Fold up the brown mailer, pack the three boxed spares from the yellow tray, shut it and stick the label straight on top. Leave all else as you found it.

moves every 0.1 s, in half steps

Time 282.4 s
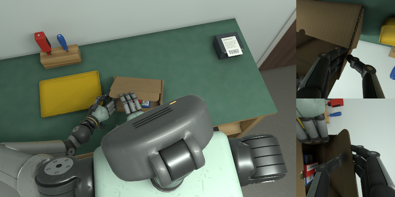C566 R476750362460498592505400500000t500494644i523516646m500511646r477505646e578749290 L458771374543528586410520539001t500511646i523495647m500492648r477488647e376700291

Lt500490494i500505497m500508496r500509497
Lt500486493i500506497m500510496r500510497
Lm500509496
Rt500508496i500493498m500496498r500495498
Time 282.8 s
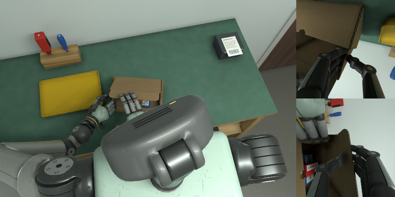C566 R476750362460498592505400500000t500493644i523516646m500511646r477505646e578749290 L458771374543528586410520539000t500510644i523499644m500493647r477490647e376700291

Rt500501500i500500501m500500501r500499500 Lm500509496r500509496
Rt500499500i500501500m500501500r500501500
hold
R502500498t500499499i500500499m500501499r500501499
Ri500501499
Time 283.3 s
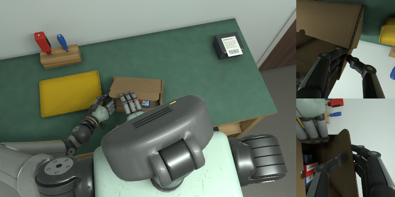C566 R476750362460498592505400500004t500492644i523519647m500514646r477508646e578749291 L458771374543528586410520539000t500509644i523499644m500493647r477490647e376700291

Rt500494500i500504500m500505500r500505500
Rt500488501i500507500m500508500r500512500
Rt500490501i500507499
Ri500505499m500504500r500506500
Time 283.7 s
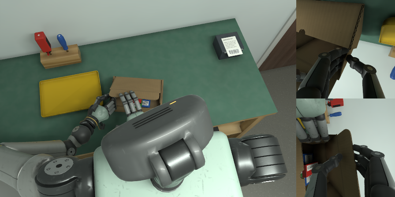C566 R476751362460498592505400500020t500482644i523525646m500521646r477518646e578749290 L458771374543528586410520539000t500509644i523499644m500493647r477490647e376700291

Ri500501500m500500501
Ri500499500m500498500
Rm500497500
hold
Ri500499500
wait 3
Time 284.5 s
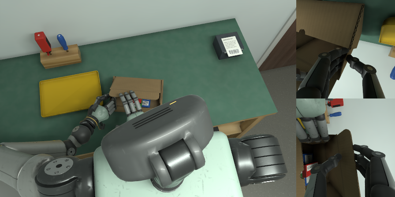C566 R476750362460497592505400500020t500481645i523526646m500519646r477518646e578749290 L458771374543528586410520539000t500509644i523499644m500493647r477490647e376700291

R499496496497504505500t500499500i500497500m500500501r500501500
R495492491492510511500i500496500
R490490487489516518500i500496500
R488488488487518520500i500496500e441504446
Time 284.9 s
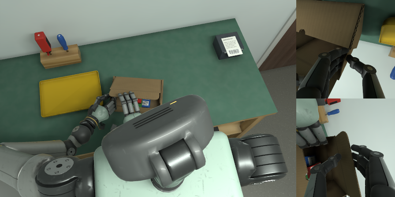C566 R475749361468500595515401505021t500480645i523522646m500519647r477519646e571750286 L458771374543528586410520539000t500509644i523499644m500493647r477490647e376700291

R492494487492512511500t500503500i500496500m500496499r500497500e458502452
R498506490500504498500t500504500i500496500m500493499r500496500e489500479 L502498498
R503514493507498491500t500504500i500496500m500498499r500496500
R505516493508496489500t500504500i500496500r500495500
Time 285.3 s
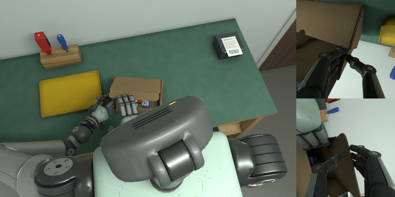C566 R474750359471500596514401504016t500483645i523518647m500517647r477516647e567750280 L458771374543528586410520539000t500509644i523499644m500493647r477490647e376700291

R503518491508496487500t500504500i500501500r500501500
R501520494508496487500t500504500m500499500
R501520494508496487500t500504501m500499500
R501520496508498487500t500504501
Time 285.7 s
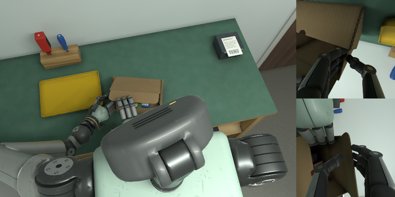C566 R474754358468497595506400499015t500487645i523522647m500520647r477518647e569750281 L457771374543528586410520539000t500509644i523499644m500493647r477490646e376700291

R501518496506498489500t500505500i500498499m500498499
Rt500506500
Rt500503498i500496499m500495498r500497499
Rt500508496i500493498m500492498r500494498 Lm500510495r500508497
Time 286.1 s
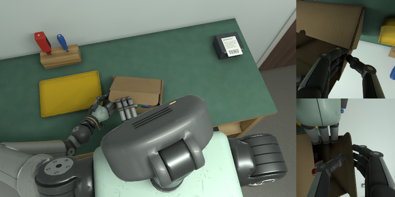C566 R474756358467496594501400496011t500492645i523524647m500521647r477519647e569750282 L458771374543528586410520539000t500509644i523499644m500493647r477491646e376700291

Rt500513492i500489497m500488496r500490497
Rt500516490i500487496m500486495r500488496
Rt500512493m500488496
Ri500491497m500489497r500491497
R504506499
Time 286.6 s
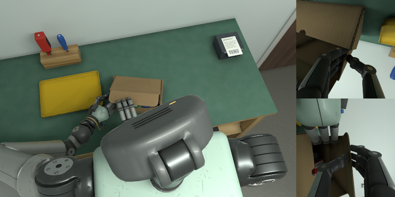C566 R474755358467496594501400496000t500501640i523518645m500516646r477514645e569750282 L458771374543528586410520539000t500510644i523499644m500494647r477491646e376700291

R504512499
R504516499
R502518500t500509495i500492498
R502510498498500502500
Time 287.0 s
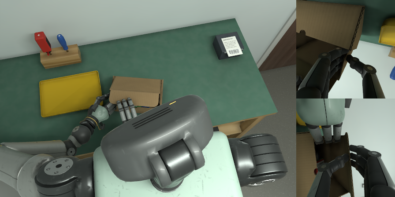C566 R474757358467496594501400496000t500500640i523517645m500515646r477515646e569750281 L458771374543528586410520539000t500510644i523499644m500494647r477491646e376700291

R499496496495502507500i500494498r500490496
R499484496492502511500r500489496
R499480494490502512500
R499484494493500509500
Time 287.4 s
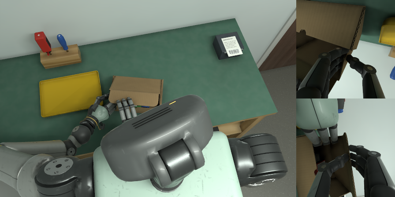C566 R473755358469498595508400500000t500500641i523516645m500515646r477515646e567750280 L458771374543528586410520539000t500509644i523499644m500494647r477491646e376700291

R499492496
hold
R502498498
hold
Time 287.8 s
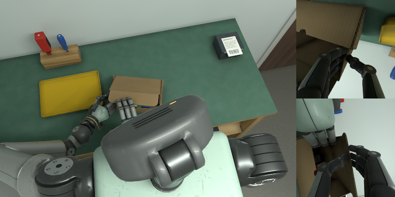C566 R473754357469499595509400502000t500500641i523516645m500515646r477515646e567750279 L458771374543528586410520539000t500509644i523499644m500494647r477491646e376700291

hold
Lt500491496m500508497r500506498
Lt500497499i500501500m500503499r500502500
Lt500501500i500499500m500499500r500499500
hold
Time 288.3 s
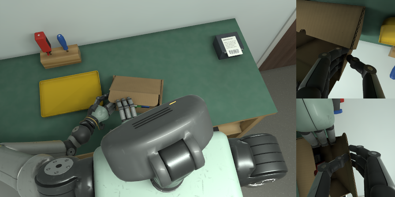C566 R473754357469499595509400502000t500500641i523516645m500515646r477515646e567750280 L457771374543528586410520539001t500511645i523499644m500492647r477489647e376700291

Lt500501500i500499500m500499500
Li500498500r500499500
Lt500503500i500496500m500497500r500497500
Lt500507500i500488501m500492500r500493500
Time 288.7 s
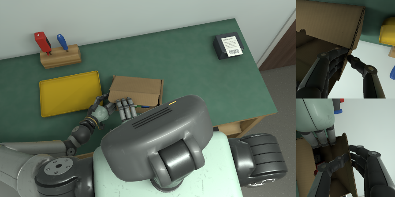C566 R473754357469499595509400502000t500500641i523516645m500515646r477515646e567750279 L457771374543528586410520539005t500513645i523496644m500491647r477488647e376700291

Lt500512500i500484502m500489500r500491500
Lt500513500i500485502m500489500r500491500
Lt500507500i500490501r500495500
Lt500502500
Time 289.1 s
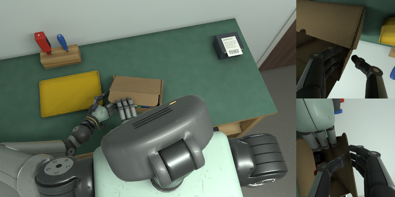C566 R473754357469499595509400502000t500500641i523516645m500515646r477515646e567750279 L458771374543528586410521539027t500524645i523480646m500479647r477479647e376700291

Lr500499500
hold
hold
L483486466500502500500t500501500i500498500m500499500r500499500
L460474439498504498500
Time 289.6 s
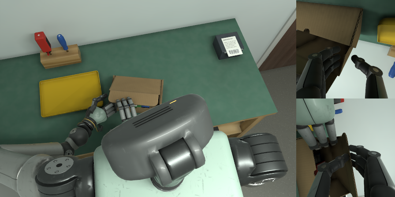C566 R473754358469499595509400502000t500500641i523516645m500515646r477515646e567750279 L455769369544528585410521539028t500524645i523478646m500478647r477478647e374699288

L449472455490512498500
L448474488483522495500
L445474508479526493500
Rt500510494i500495499m500489496r500489495 L444476517477528493500
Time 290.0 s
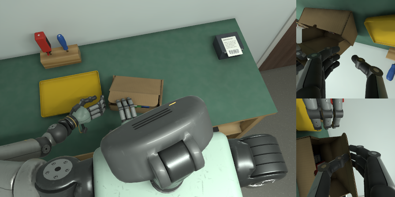C566 R473754357469498595509400501000t500500640i523516645m500515646r477514646e567750279 L443764366557536573418530549029t500525645i523477646m500477647r477477647e366683277

L448476518477528493500
L454474519475528494500t500501500i500499500m500498500r500498500
L469470523475528494500t500505500i500495500m500494500r500495500
L486468528477526493500t500508500i500492500m500491500r500491500
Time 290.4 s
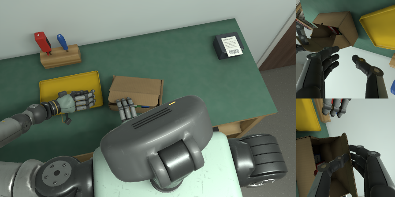C566 R473754357469498595509400501000t500500641i523516646m500514646r477514646e568750280 L434759371573544553431544558035t500527645i523474646m500474647r477474647e364675275

L507470533477526493500t500511500i500490500m500489500r500489500e507486556
L520466539477528493500t500512500i500489501m500489500r500489500
L529464542477528493500t500512500i500488501m500489500r500489500
L533466542477528493500t500512500i500488500m500489500r500488500
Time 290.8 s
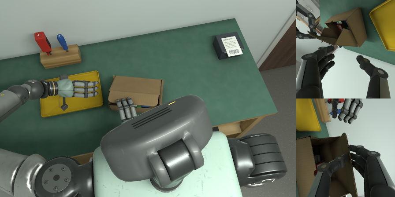C566 R473754357469499595509400502000t500500640i523516646m500514646r477514646e568750280 L437753378582547531445556561058t500538645i523463647m500463647r477463647e367672289

L537472541477526493500t500513500i500488500m500488500r500488500
L543480542477524493500t500512500i500489500m500489500r500489500
L554492546479526493500
L562506547481524493500i500496499m500496499
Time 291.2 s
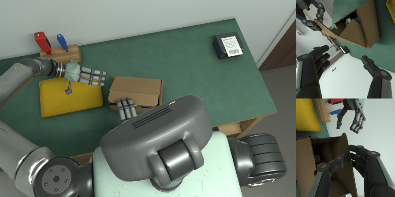C566 R473754357469499595509400502000t500500641i523516646m500514646r477514646e568750280 L448749388589545503462571559084t500552645i523449647m500449647r477449647e376672311

L574520549481522495500
L578532549481522495500
L580538548481522495500
L578542545483518496500
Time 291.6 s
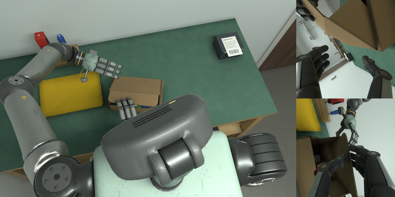C566 R473754358469499595509400502000t500500641i523516646m500514646r477514646e568750279 L464756399590540482474581553087t500553645i523448646m500448646r477449647e399680334

L569554528490514498500
L552566506494508499500
L528558488
L513540478
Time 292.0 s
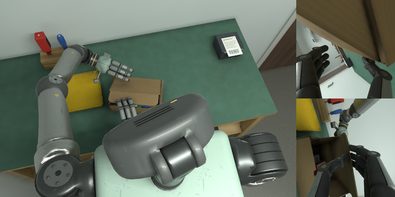C566 R473754358469499595509400502000t500500641i523516646m500514646r477514646e567750279 L473767401589539475478583551087t500553645i523448646m500448646r477449647e420693342

L502518484
L499506492
hold
hold
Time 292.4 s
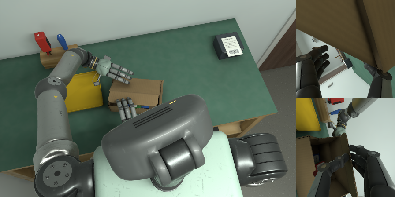C566 R473754357469499595509400502000t500500640i523516646m500514646r477514646e568750279 L473770399589539475478583551087t500553645i523448646m500448646r477449647e420694341

R500514500508502489500e490498489
R500530500516504475500e486498486
R501536504519504469500
R502536512519506469500t500509496i500492498r500490497
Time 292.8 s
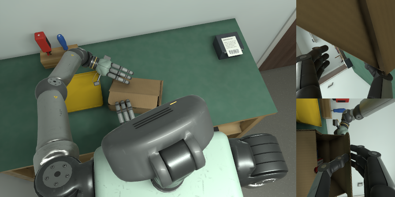C566 R472760357469492595492401489000t500500640i523518646m500515646r477513645e565750278 L473770399589539476478583552089t500556645i523448646m500448646r477449647e420694341

R501534522518510471500
R504530528516512473500e462498502
R503518522510510484500
R503508510t500512493i500491497r500492497 Lt500496499
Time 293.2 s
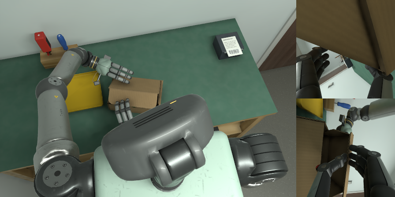C566 R472764361474486596478405480000t500498642i523517646m500515646r477513646e559749278 L473770400589539476478582552089t500556645i523448646m500448646r477449647e420694341

hold
Lt500496499
Lt500496500
R499502508498504498500
R496502513498506498500t500510494i500494498m500492497r500493497 L501498494t500495501
